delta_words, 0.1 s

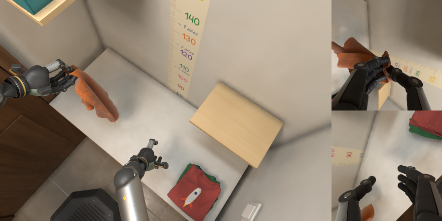R -40 942 165, 29 84 46, -5 50 -87, 50, tips 0 -35 145, 23 33 147, 0 33 147, -23 33 147. L -315 614 366, 51 59 63, 37 -81 46, 3, tips 0 8 142, 23 -4 144, 0 -13 147, -23 -5 145. Base. Camera 1176, 1 94 35, 100 -1 0

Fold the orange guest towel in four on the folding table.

R right 0 open 1t500499500i500500500m500500500r500500500 L right 0 close 3t500491496i500501500m500511496r500503499 B500500500
